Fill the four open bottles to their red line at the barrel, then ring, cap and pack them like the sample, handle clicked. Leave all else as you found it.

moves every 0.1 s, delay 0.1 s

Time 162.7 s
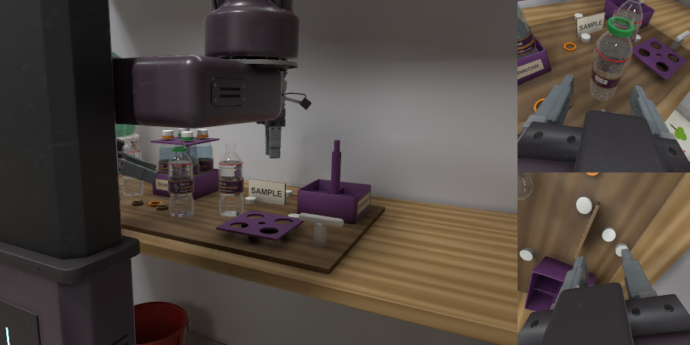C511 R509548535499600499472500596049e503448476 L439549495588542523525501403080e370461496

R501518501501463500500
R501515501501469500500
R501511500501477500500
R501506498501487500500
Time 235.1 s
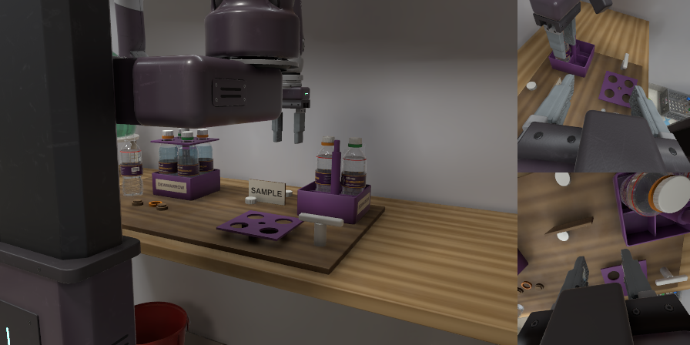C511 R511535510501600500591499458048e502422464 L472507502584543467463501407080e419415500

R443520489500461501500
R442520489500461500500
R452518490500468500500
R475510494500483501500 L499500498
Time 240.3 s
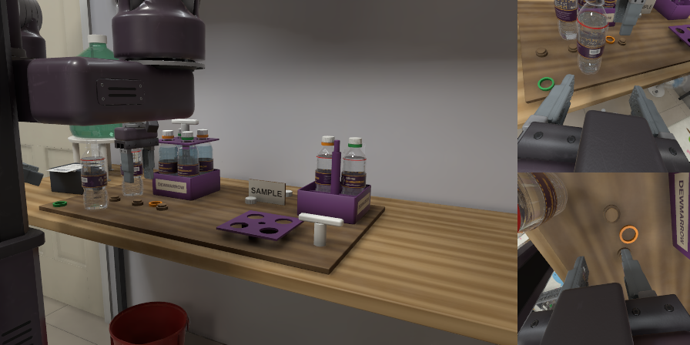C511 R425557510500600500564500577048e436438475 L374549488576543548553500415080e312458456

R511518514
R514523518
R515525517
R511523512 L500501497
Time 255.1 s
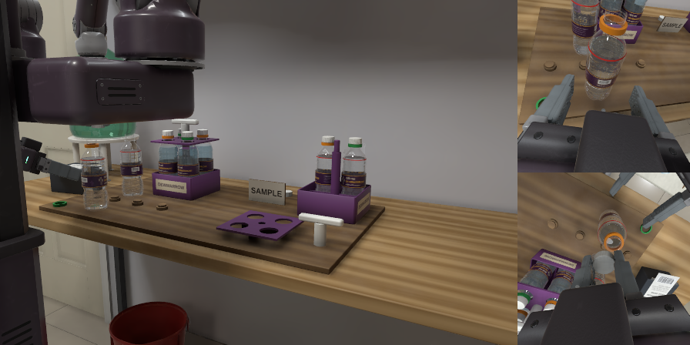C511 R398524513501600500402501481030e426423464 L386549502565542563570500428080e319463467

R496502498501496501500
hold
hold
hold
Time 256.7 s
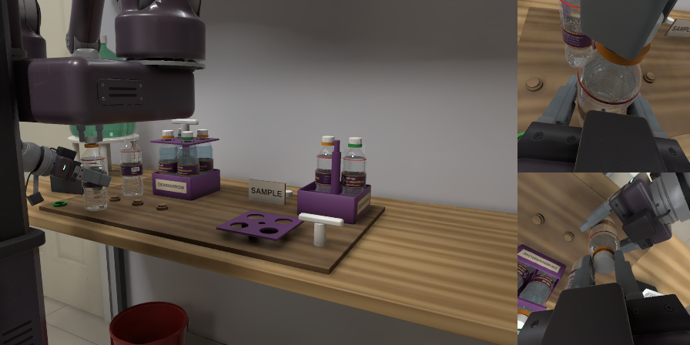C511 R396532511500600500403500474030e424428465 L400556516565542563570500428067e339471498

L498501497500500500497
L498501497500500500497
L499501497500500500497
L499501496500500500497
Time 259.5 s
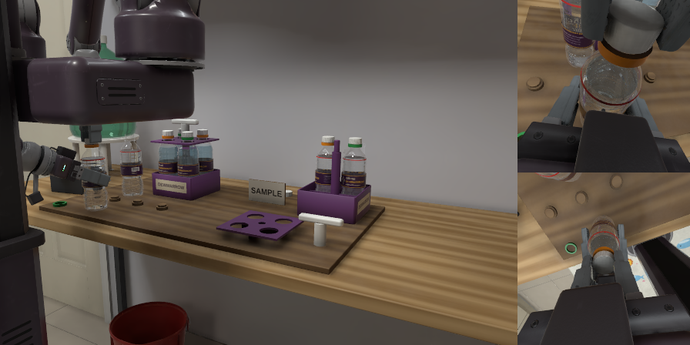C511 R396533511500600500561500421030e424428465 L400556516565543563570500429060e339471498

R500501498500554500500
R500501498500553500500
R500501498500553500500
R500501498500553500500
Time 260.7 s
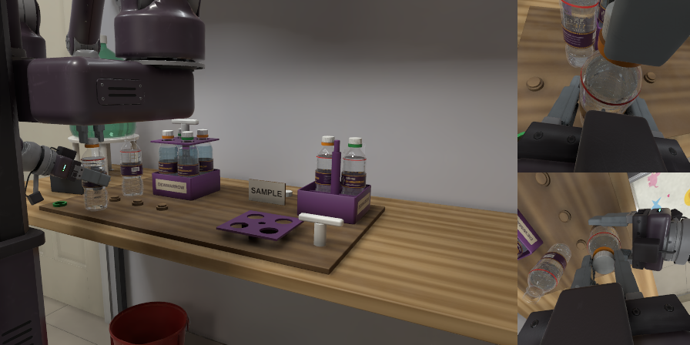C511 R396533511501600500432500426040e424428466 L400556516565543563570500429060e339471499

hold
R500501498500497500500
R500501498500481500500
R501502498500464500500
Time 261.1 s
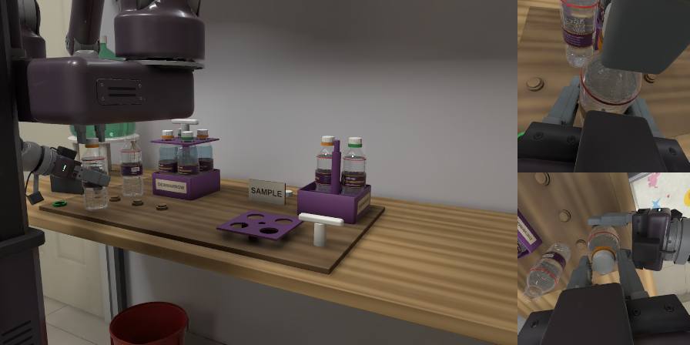C511 R396533512500600500437500423038e424429466 L400556516564543563570500429060e339471499

R501502498500457500500
R501501498500457500500
R501500498500457500500
R501500498500457500500
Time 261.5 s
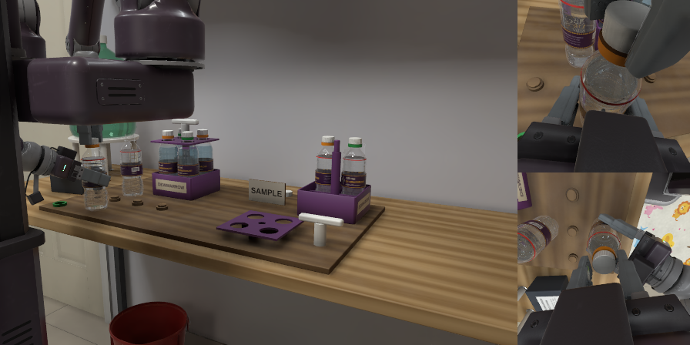C511 R396534512500600500496500400038e424429466 L400556516565543563570500429060e339471499

R500501498500456500500
R500501498500459500500
R501500498500475500500
R501500497500492500486
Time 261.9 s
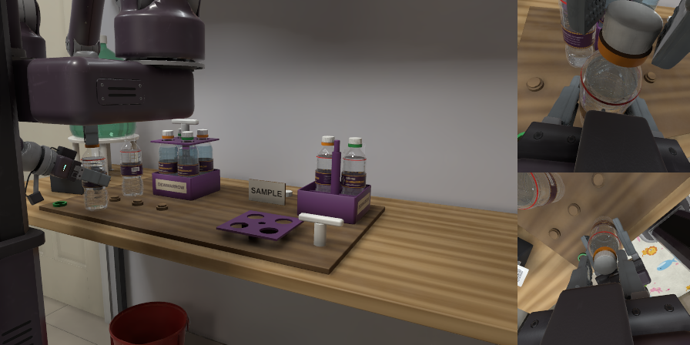C511 R396534512500600500554500416038e424429466 L400556516565543563570500429060e339471499

hold
hold
hold
R500501499500503500491
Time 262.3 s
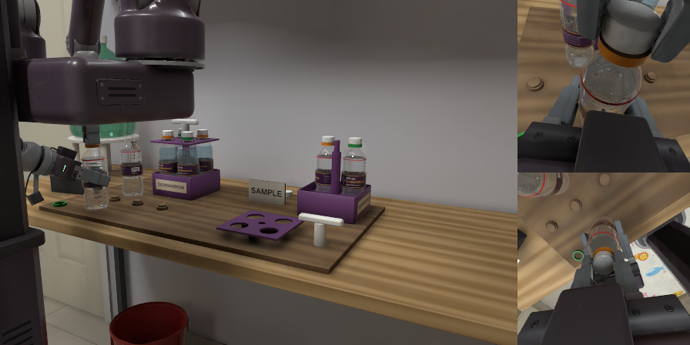C511 R396534511500600500557500418030e424428466 L400556516564543563570500429060e339471499

R500501499500516500500
R500501498500531500500
R500501498500537501500
R500501498501537501500
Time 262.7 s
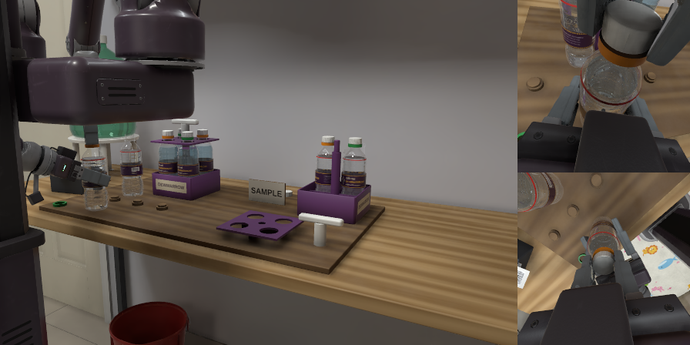C511 R396534511500600500528499404029e424429466 L400556516565543563570500428060e339471499

R500501498501531500500
R500501498500524500500 L498501496500500499500
R500501499500519500500
R500501499500515500500
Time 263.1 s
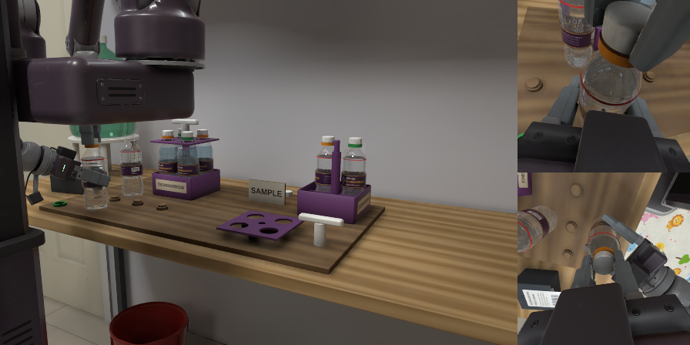C511 R396534511500600500488500401029e424429466 L400556516566542562568500427061e338471498

R500501498500509501500
R500501498501504501500
L499501499500499501497
hold
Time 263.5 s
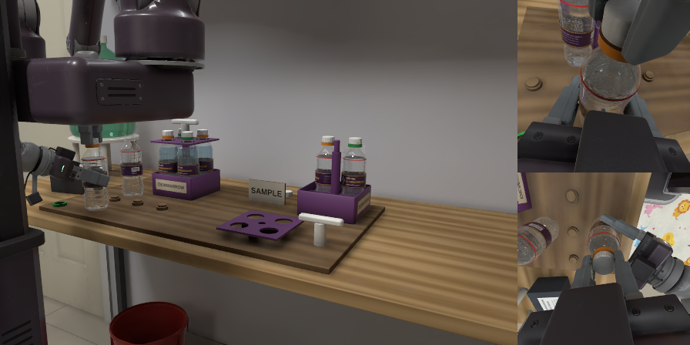C511 R396534512500600500478500402029e424429466 L400556516566542562569500427060e338471498

hold
hold
L498501497500500500497
hold
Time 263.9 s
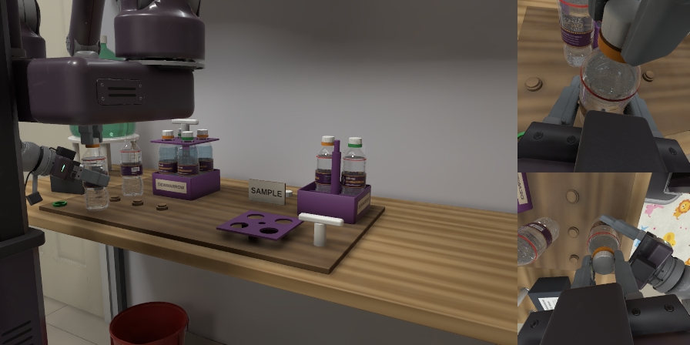C511 R396534512501600500477500403029e424429466 L400556516566542562569500427060e338471498

hold
hold
L498501497500500500500
hold
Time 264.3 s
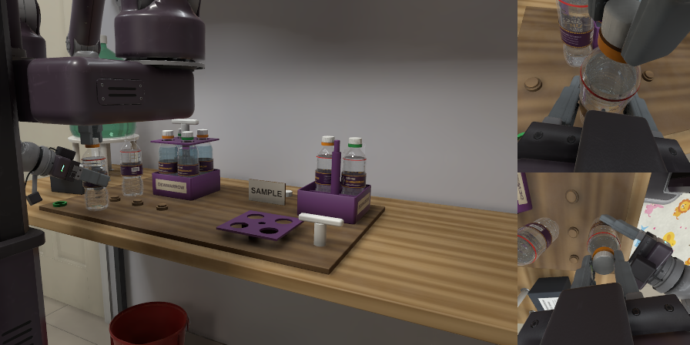C511 R396534512501600500477500403029e424429466 L400556516566542562568500427060e338471498

hold
hold
L498501497500500500500
hold
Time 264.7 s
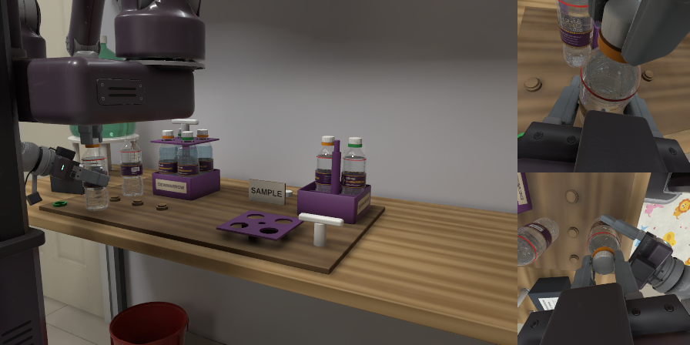C511 R396534512501600500477500403029e424429466 L400556516567542561568500427060e338471498

hold
hold
R499500498500501501500 L498501498500498500520
R498500497 L498501498500497500500
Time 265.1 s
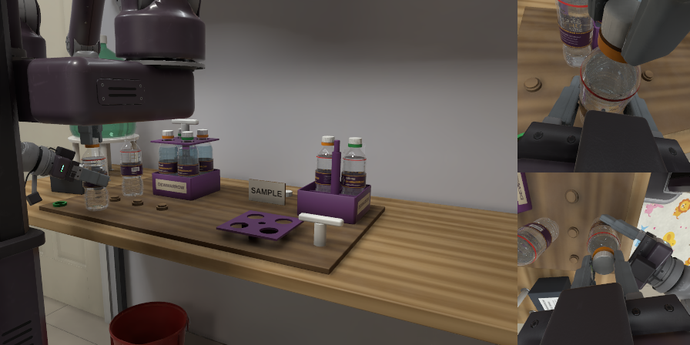C511 R396534511500600500477500403029e424429466 L400556516567542562568500427062e338471498

hold
L496499495
L486495485
R500498498 L475490474
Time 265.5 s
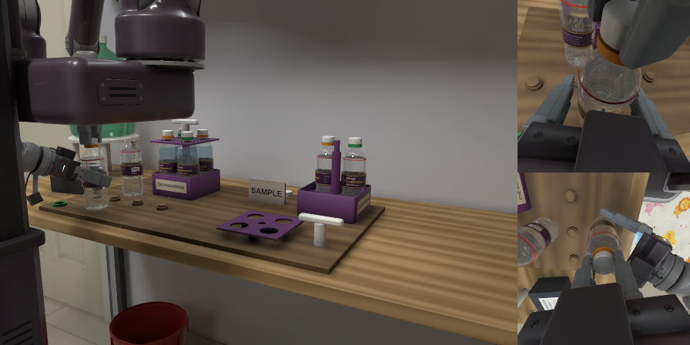C511 R396534511500600500476500403029e423429466 L399556515565542563570500428080e333470493

R500490497 L470489470
R502482497 L473490472
R510481496 L484495482
R521483495500499500500 L495499492500501499500
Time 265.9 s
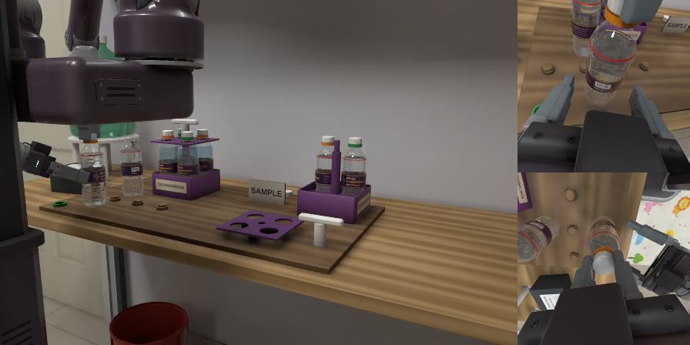C511 R396529511500600500476500403029e426424464 L387551504564543564570500429080e320465470

R535487492500497500500
R547490489500497500500
R553492485500497499500
R555492484500497499500
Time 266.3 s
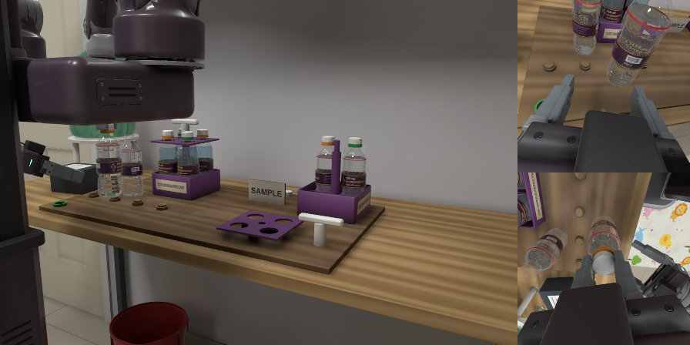C511 R413524508498600501480500402029e437414460 L387551504565542563570500428080e319465470

R555491485499497499500
R556491486499496499500
R556492486500496499500
R556492486500497498500
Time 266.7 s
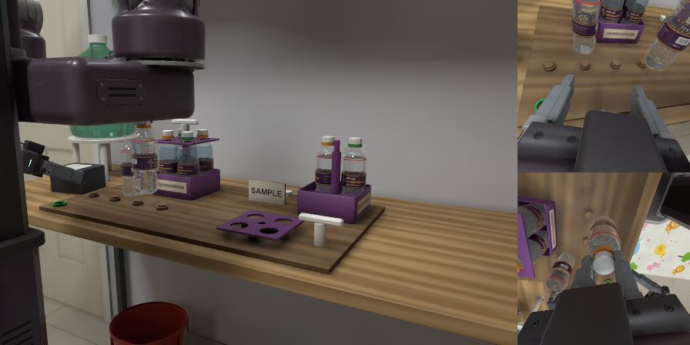C511 R437520502498600500485500401029e450407455 L387551504565542563570500428080e319465470

R556492485499497498500
R556492485499496499500
R556491486500496499500
R556491486500497499500
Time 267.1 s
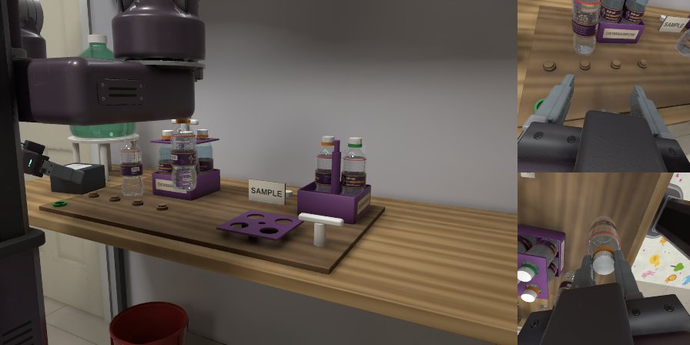C511 R461516496498600500490500400029e463402449 L387551504565542563570500428080e319465470

R556491486500497499500
R556492485500496498500
R556491486500496498500
R557491486499497499500
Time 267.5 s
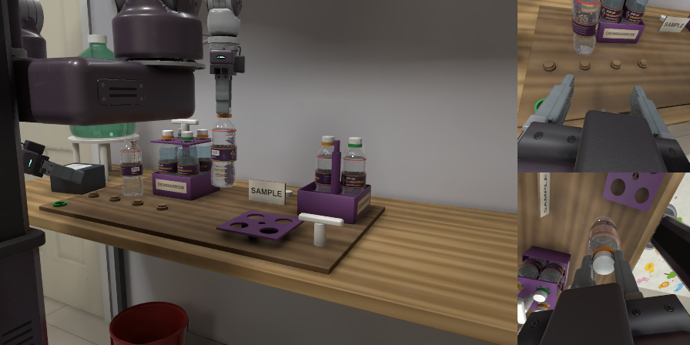C511 R486513490499600501496501400029e473400444 L387551504565542563570500428080e319465470

R556492486499497499500
R557492486500496499500
R557492487500496499500
R557494489499497499500
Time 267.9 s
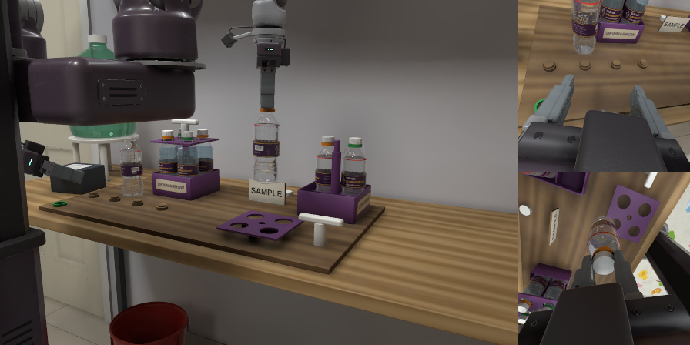C511 R510509485498600500501500400029e484400441 L387551504565542563570500428080e319465470

R557497493500497498500
R556500497500496498500
R552504502500496499500
R546507507500497499500
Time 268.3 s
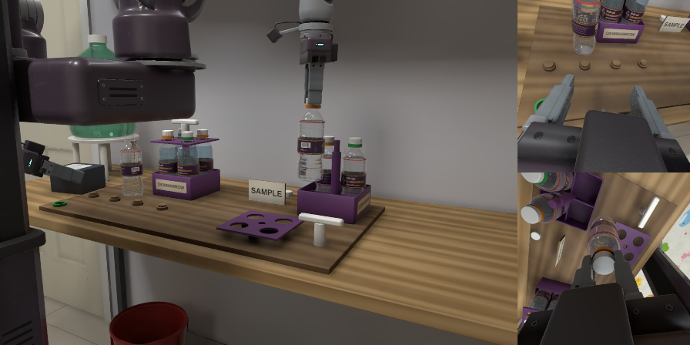C511 R534508483498600500507500400029e497406443 L387551504565542563570500428080e319465470

R536510511500497499500
R526511513501497499500
R514508508
hold
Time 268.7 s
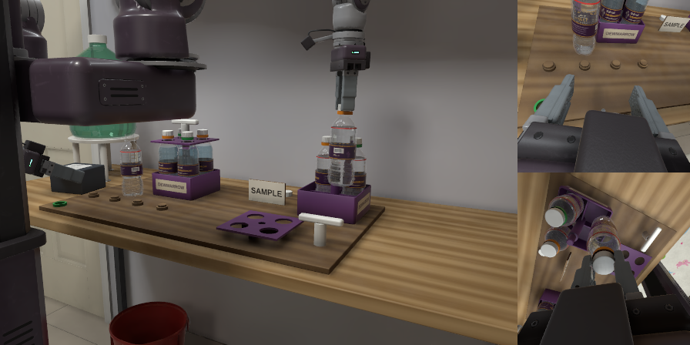C511 R549513488498600500511500401029e505414447 L388551504565542563570500428080e319465470

R499499499500500499500
R498499498
hold
hold
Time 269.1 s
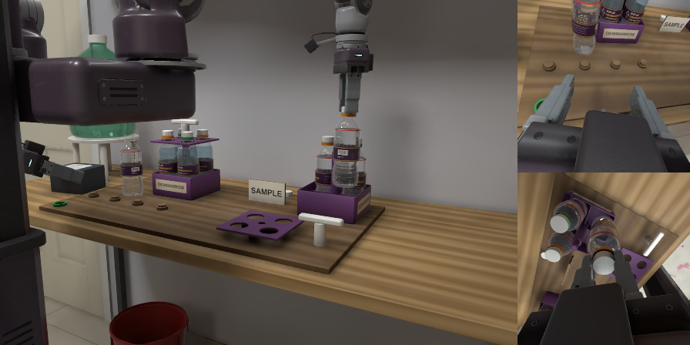C511 R549513488499600500511500401029e505414447 L387551504565542563570500428080e319465470

hold
hold
R500502503
R501506507
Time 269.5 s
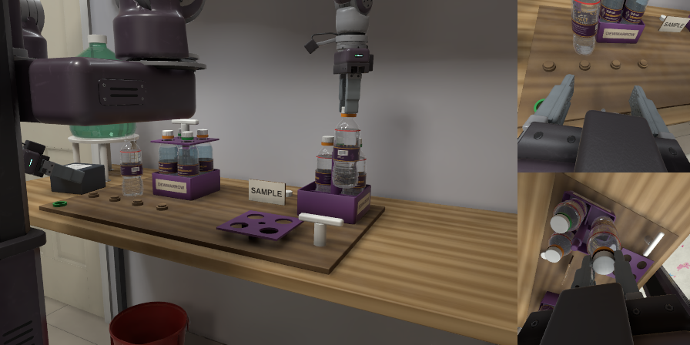C511 R549513489499600500511500401029e505415448 L387551504565542563570500428080e319465470

R501514506
R501522502
R500529499
R499532498
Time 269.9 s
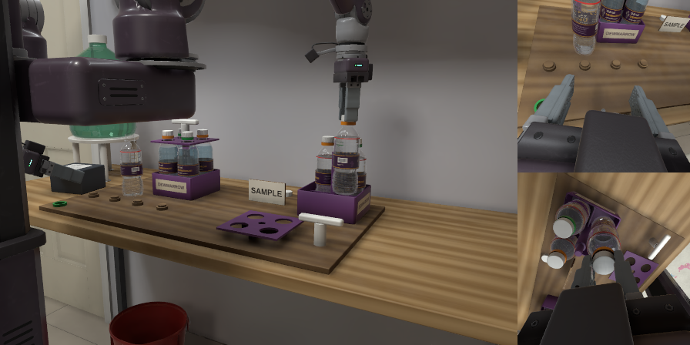C511 R550521491499600500511500401029e508421451 L387551504565542563570500428080e319465470

R499526498
R499518498
R499510498
R499506498500500500510
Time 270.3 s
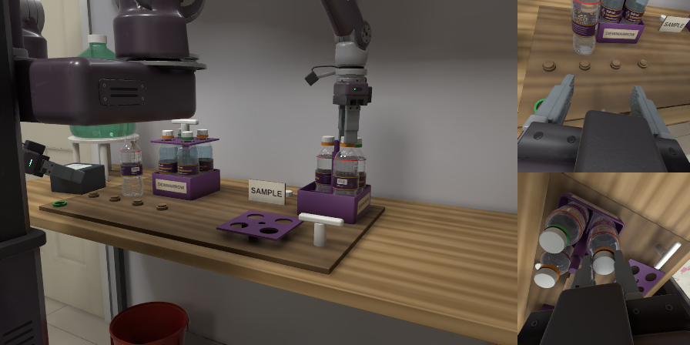C511 R550532491499600500511500401029e511426453 L387551504565542563570500428080e319465470

R499503498500500500508
hold
hold
hold
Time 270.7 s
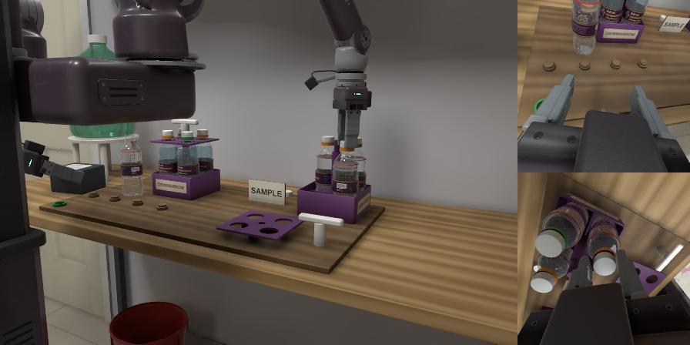C511 R550533491499600500511500401037e511427453 L387551504565542563570500428080e319465470

hold
R497487498 L487499510500498500500
R492476498500499500511 L473497523500496500500
R480482500500497500500 L464496533501494500500
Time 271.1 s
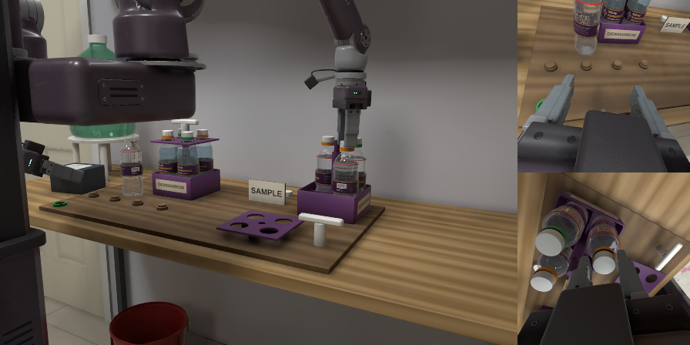C511 R549529491499600500511500401038e509423452 L384551508564543564571500430080e320463476

R466496501500495501500 L457495540501492500500
R452506501499494502500 L455494543501492500500
R441512501499492503500 L457493541501493500500
R436514501499491503500 L464494534501494500500
